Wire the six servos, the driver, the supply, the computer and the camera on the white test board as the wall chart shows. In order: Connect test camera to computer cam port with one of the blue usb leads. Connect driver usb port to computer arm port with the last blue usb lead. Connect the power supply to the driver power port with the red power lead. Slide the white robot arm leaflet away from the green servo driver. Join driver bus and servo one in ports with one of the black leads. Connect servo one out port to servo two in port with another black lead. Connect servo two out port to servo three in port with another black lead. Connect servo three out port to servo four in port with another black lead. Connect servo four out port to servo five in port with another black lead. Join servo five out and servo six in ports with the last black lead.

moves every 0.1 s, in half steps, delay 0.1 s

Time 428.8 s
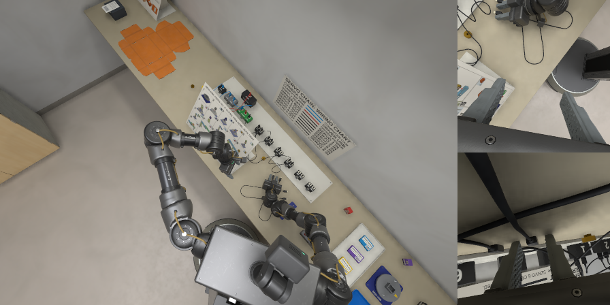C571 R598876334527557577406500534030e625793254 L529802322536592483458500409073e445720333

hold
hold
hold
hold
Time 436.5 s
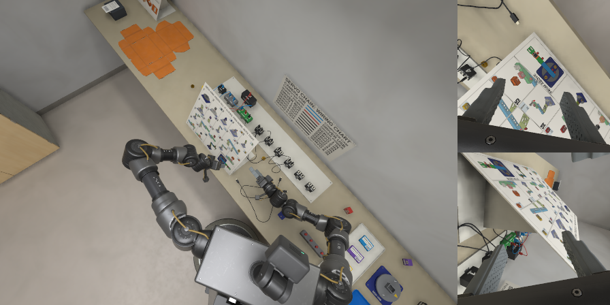C571 R557825332445527579449414494072e648785249 L507829338542588524413532537073e423735319

R514470510492512524500 L522522496523532500500
R514470510492512524500 L526520495523532500500e510520503
R515468512492510526500 L528520494523532500500e512520504
R514470510494510525500 L530522494523532498500
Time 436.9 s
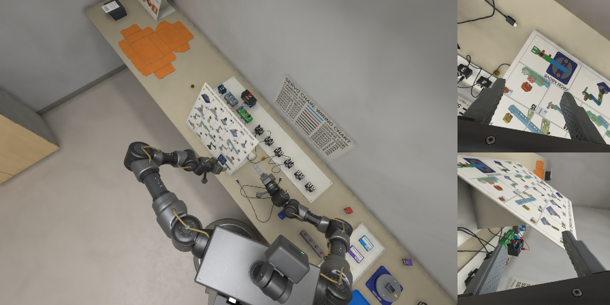C571 R559818334448522582465406503072e649786247 L511833338548584527424524560073e424740318

R515468512494512525500 L531522493523532498500
R514470510492512526500 L533522492523534500500
R514468510492512524500e505498496 L533520490523534500500
R516470509494510524500 L533520490523532498500
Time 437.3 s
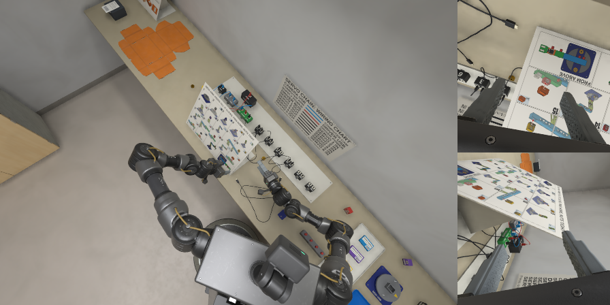C571 R562812336451517585483402510072e650787245 L518838337554579529440513579073e427746319

R514474510495510521500 L531518491519526500500
R511482507495508517500 L525514493515520499500
R505488502497504510500 L514506497508512499500
hold
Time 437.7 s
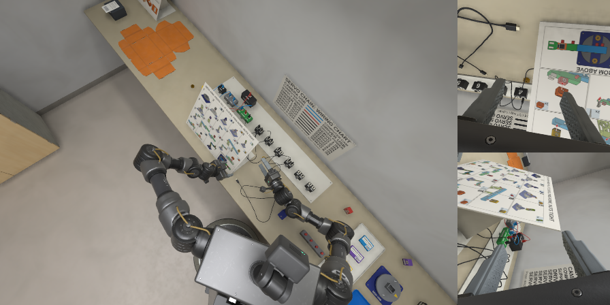C571 R565807338454514588498401515072e650787244 L524841335560575528456501590073e431750320

hold
R498500501
hold
R500500500 B496500497
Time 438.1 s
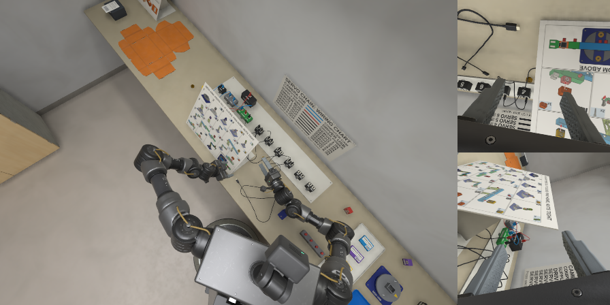C571 R565806338454513588500401515072e650787244 L524842335561574528458500591073e431751320

B485500490
B470501479
L499496492 B456501468
R499492485 B446502461
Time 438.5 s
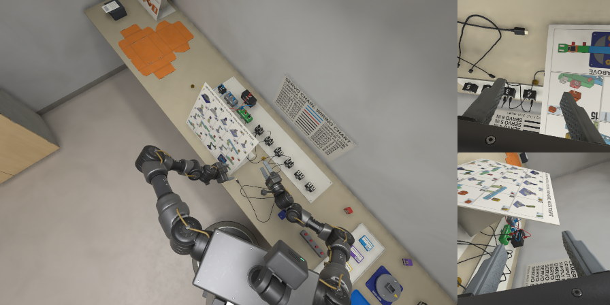C571 R568807331458514590501401516072e649787236 L526842329562575525462501592073e432751317

L500494489 B441502459
L501498497 B441502458
B448502464
B458501470
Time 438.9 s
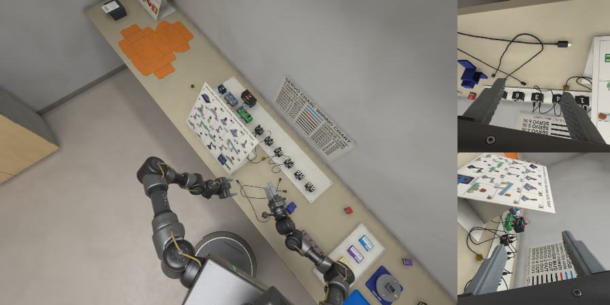C571 R572806302468513594502401515072e643787201 L531841306564574518473500596073e436751307

B472501481
B488500491
R503504508 L500502506 B501500488
B508500474
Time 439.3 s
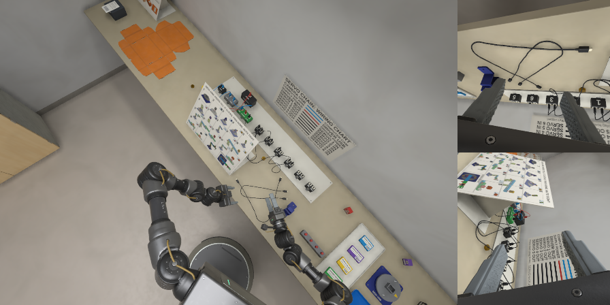C571 R573806291473513595503401514072e637787183 L532841297565574515478500597073e438751301

L506504506500502500500 B512500456
R506502498 B515500441
B516499434
R504500494 B516499432
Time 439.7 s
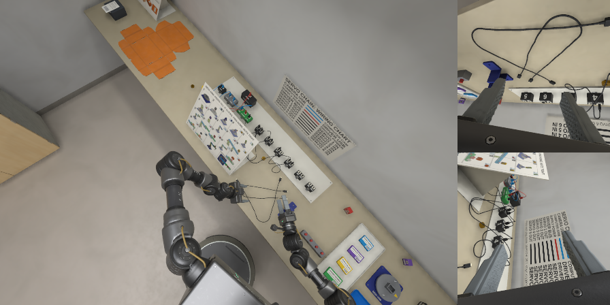C571 R592806288486513598505401514072e641787173 L553842299567574506491500600073e456751312

B516499436
L498500501 B513500448
B509500463
B505500481
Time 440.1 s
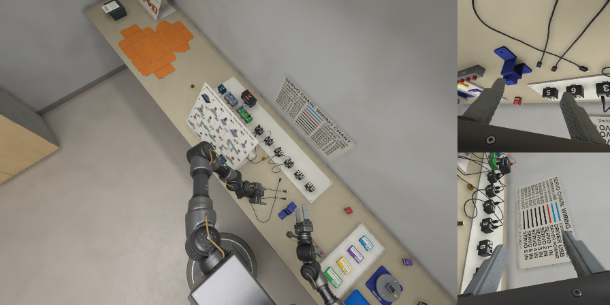C571 R616807278503513599508401513072e644787155 L578842295567574494508500600073e486751326

R494496500 L493498498
hold
hold
hold
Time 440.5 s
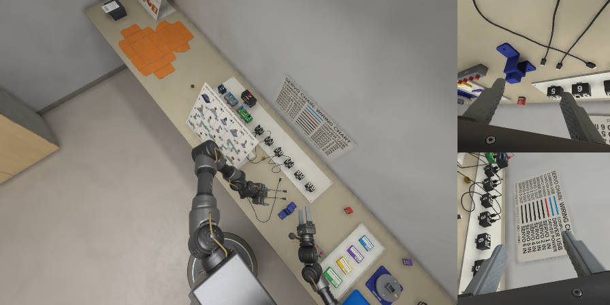C571 R618806276505513599508401513072e644787152 L580842294567574493510500599073e492751328

hold
hold
hold
hold
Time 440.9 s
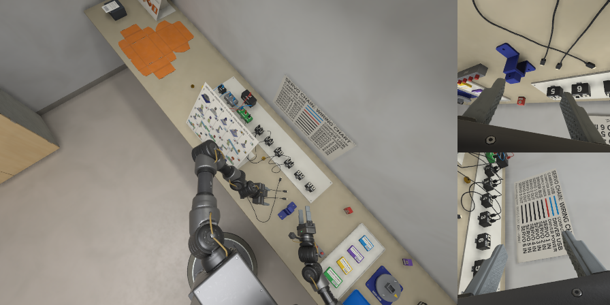C571 R618806277505513599508401513072e644787152 L581842294567574493510500599073e492751328

hold
hold
L517514505
L535528509
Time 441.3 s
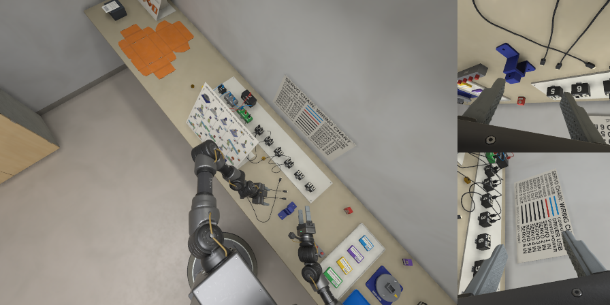C571 R618806277505513599508401513072e644787152 L580842295567574493510500599073e492751328

L554544514
L567552516501500502500
L578554514
L581550511
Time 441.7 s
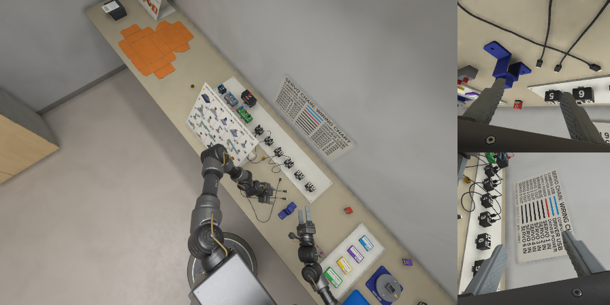C571 R618806277505513599508401513072e644787152 L592851297566575493511500599073e502756326

L573542508
L559534504500498500500
L543522501
L530514500
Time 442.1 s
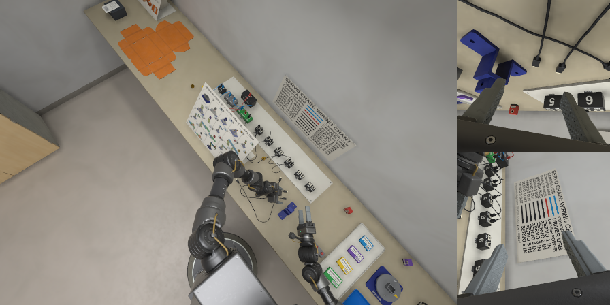C571 R618806277505513599508401513072e644787152 L606860299566575493510500600073e516763320

L515506499
L504502501
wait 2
L510508498501498497460
L520518497501498497460
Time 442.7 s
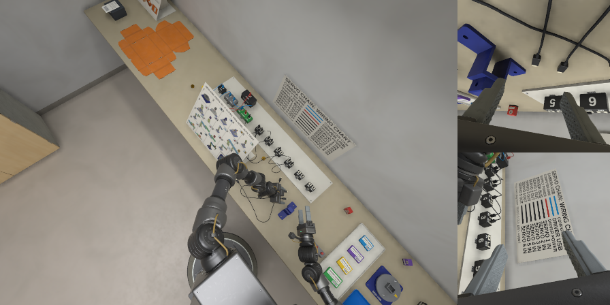C571 R618806277505513599508401513072e644787152 L609861299566575493510500600073e520765318

L528528494500498500460
L529532498500498500461
L526534497500498500500
L520534497
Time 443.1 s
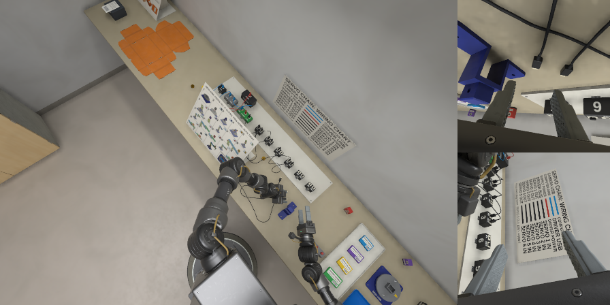C571 R618806277505513599508401513072e644787152 L614866298567574495508500600040e524769314

L514534497500498500500
L510532498
L506528500502498499500
L504522501
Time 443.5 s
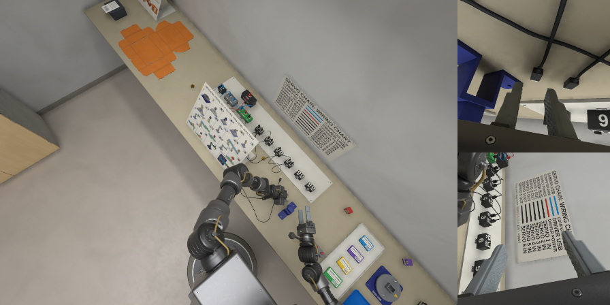C571 R618806277505513599508401513072e644787152 L617873298567574495507500600030e529775309

L502516499
L500510500
L500504500
hold
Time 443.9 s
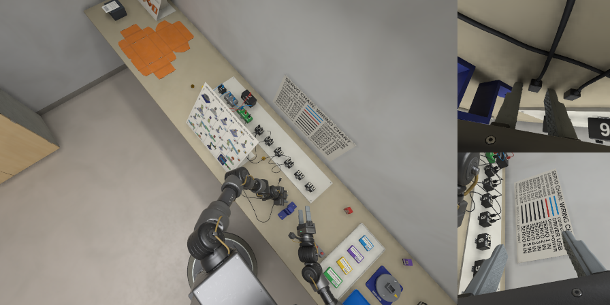C571 R618806277505513599508401513072e644787152 L618876298567574496507499600030e530777306

L500500500500500500470
hold
hold
hold
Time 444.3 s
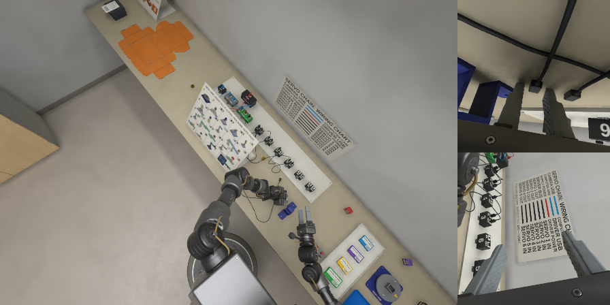C571 R618806277505513599508401513072e644787152 L618876298567574496507499600019e530777306

hold
hold
hold
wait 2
R499500503 L499478503497498499500
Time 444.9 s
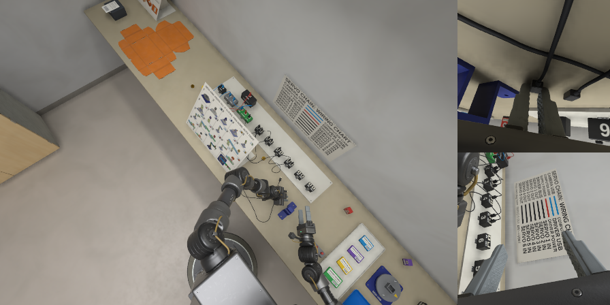C571 R618806277505513599508401513072e644787152 L618876298567574496507499600012e530777306

R498502505 L495456508493494498500e484468533
R495504508 L485442523485488495500
R493506511499500503500 L473444531478484491500
R494506513 L467452539473480489500
